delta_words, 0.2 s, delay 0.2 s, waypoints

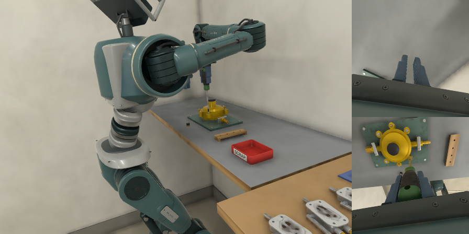R 116 167 1078, -1 100 -2, 47 -1 -88, 31. L 39 250 1446, 0 100 0, 73 0 68, 15. Base. Camera 380, -3 29 96, 99 11 0

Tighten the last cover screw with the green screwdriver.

R down 2 ccw 46 close 31 L right 0 tipaway 0
